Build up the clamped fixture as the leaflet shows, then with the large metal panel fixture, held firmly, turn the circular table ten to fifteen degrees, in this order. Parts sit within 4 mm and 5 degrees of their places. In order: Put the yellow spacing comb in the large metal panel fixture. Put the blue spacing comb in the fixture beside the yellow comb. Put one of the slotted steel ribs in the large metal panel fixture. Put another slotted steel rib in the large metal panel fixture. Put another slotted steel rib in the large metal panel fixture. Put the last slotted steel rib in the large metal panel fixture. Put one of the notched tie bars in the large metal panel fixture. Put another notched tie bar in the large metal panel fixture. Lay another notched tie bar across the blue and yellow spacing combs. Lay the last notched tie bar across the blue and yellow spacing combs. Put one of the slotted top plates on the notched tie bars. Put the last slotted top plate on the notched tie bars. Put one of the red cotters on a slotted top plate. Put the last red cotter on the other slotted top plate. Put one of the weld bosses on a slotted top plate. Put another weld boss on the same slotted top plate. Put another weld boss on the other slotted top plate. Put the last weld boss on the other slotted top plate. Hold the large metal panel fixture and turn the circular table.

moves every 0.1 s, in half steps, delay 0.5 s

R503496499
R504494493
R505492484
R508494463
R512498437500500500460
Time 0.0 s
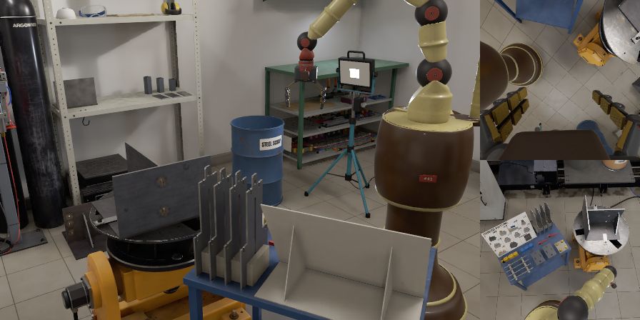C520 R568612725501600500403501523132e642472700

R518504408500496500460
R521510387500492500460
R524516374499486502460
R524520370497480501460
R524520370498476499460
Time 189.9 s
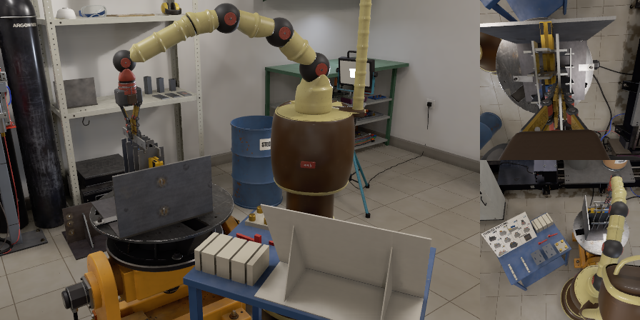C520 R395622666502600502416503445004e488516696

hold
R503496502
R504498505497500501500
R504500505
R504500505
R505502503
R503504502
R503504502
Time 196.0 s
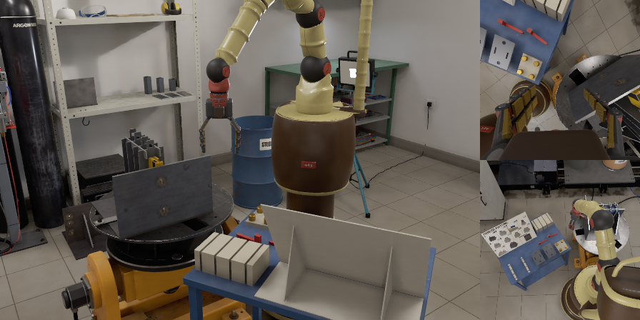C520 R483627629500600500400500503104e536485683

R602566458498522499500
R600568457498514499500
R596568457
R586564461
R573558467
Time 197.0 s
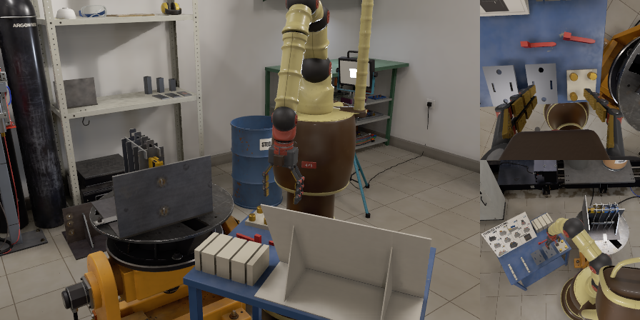C520 R535663607499600501411498546104e554503655

hold
hold
hold
R499498502
hold
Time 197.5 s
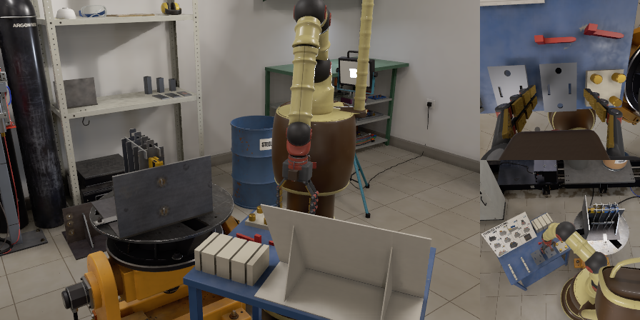C520 R545674602499600500411499546104e558510648

R497498501
R495498501
hold
hold
hold
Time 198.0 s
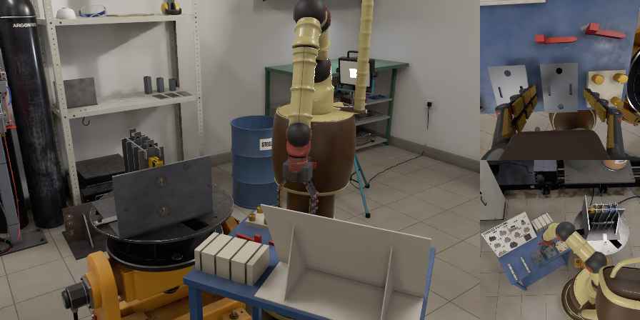C520 R545674602500600500411500546104e558511648

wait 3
R502506504
R504516505501500498500
R503528507
R501534503
R501530503
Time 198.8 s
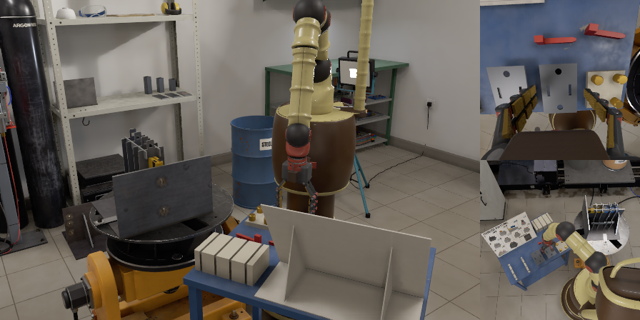C520 R545674602500600500411500546104e558511648

R499518502
hold
hold
R501498503
R501498503501500498460
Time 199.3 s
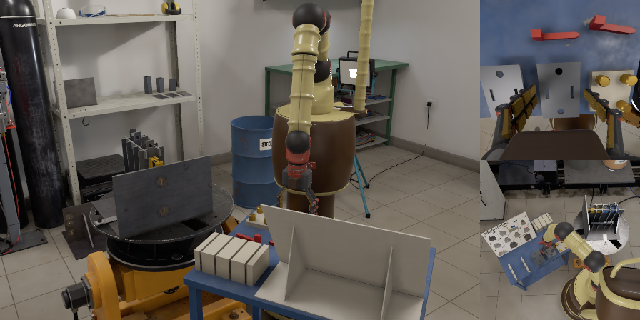C520 R545681602500600501411500546104e557515646

R499498502501500498460
R497496501500500500460
hold
hold
R501498503498498499460
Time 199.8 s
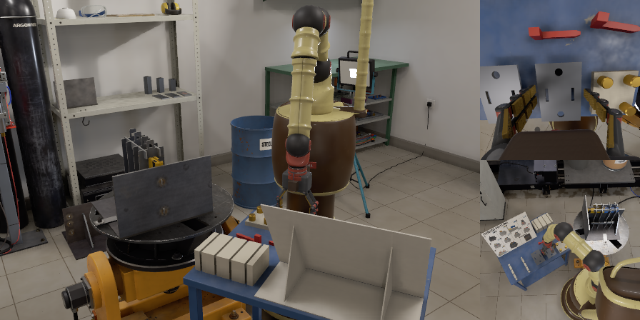C520 R545683602500600500411500546104e557517644

R499498502498498499460
R499498502500500500490
R499498502500500500490
R499498502500500500490
R499496502
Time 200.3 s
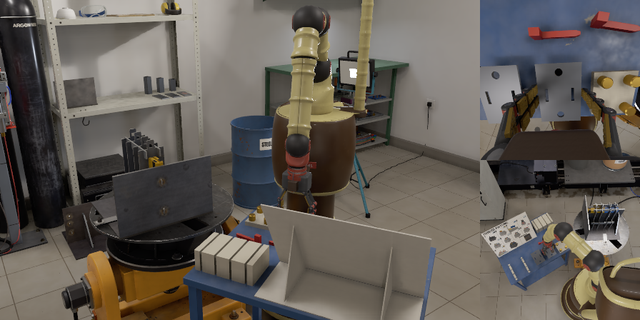C520 R545683602501600501411500546090e556518644

R499488502
R499476502
R499458502
R499448502
R499452502
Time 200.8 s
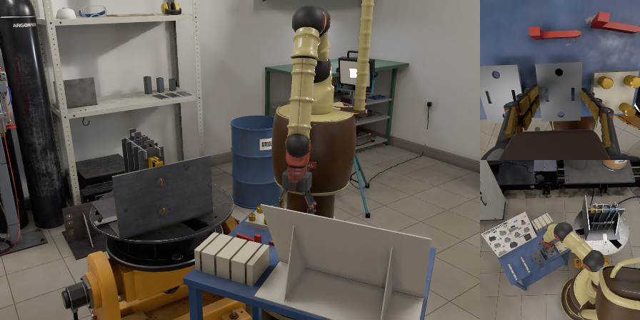C520 R545683602501600501411500545089e557517644

R500468500
R500484500
hold
R499494502
hold
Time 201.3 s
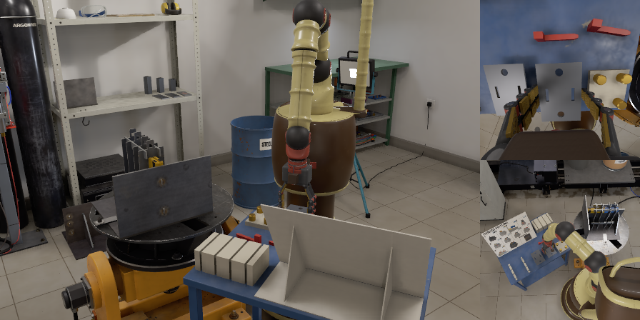C520 R545675602501600500411501545089e557512647

hold
hold
B497498500
B488491500
B476481500
B466473500
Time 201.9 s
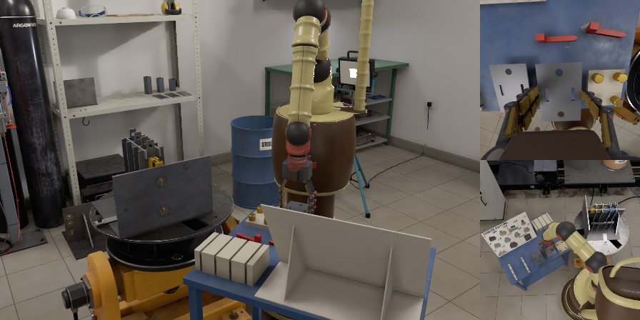C520 R545673602501600501411500545089e558510649

B460468500
B459467501
B463470501
B471477500
B482486500
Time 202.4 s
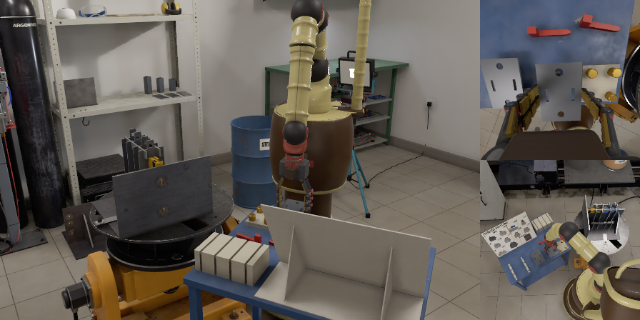C520 R542673610500600501411500545089e555509655

hold
hold
hold
hold
hold
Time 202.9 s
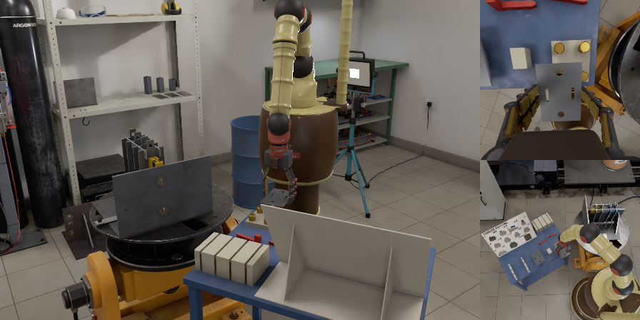C520 R532673632501600500411501545089e545510676

hold
hold
hold
hold
hold
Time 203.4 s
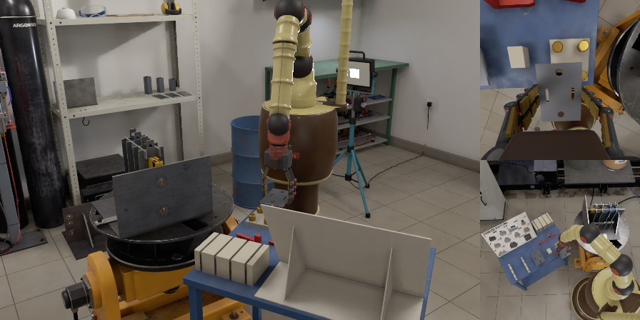C520 R532673632501600501411500545089e544510679

R494486506
R486474508
R472456511
R460440516
R443424524500504500500
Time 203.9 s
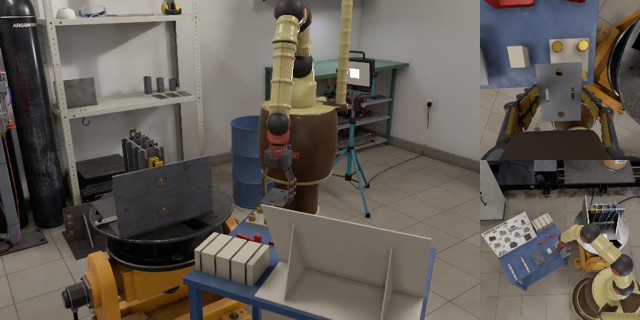C520 R532673632501600501411500545089e544510679

R428414534500506500500
R414414542500508500500
R407418549502512501500
R403424554502514501500
R402428555502514501500
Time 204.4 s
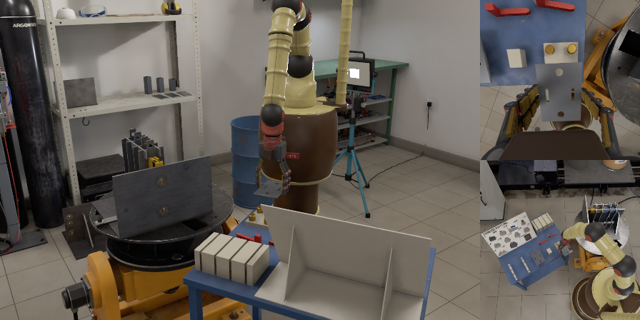C520 R525664634501600500411501545089e542504683

R402432555502514501500
R401434557503514502500
R399434556501514503500
R398438558502516501500
R396440557502516501500
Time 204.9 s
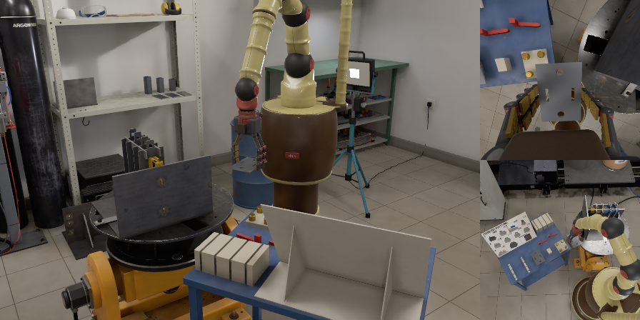C520 R502643646501600499415502553089e534490700

R394442556502514501500
R390446551501514503500
R388452547502514504500
R382460541502514504500
R381466536502514501500
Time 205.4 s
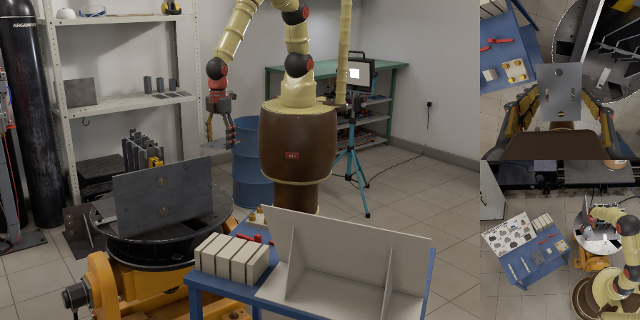C520 R476627661502600500423502564089e526483714

R377470531501516503500
R374476527501516503500
R374480523501514503500
R377484519499512502500
R383488516501510503500
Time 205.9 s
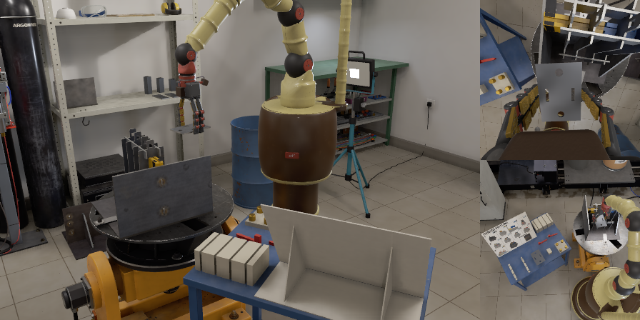C520 R446616674501600500432501573089e516483721

R393494515500510504500
R410498514
R428502511499504502500
R451510508
R472518504
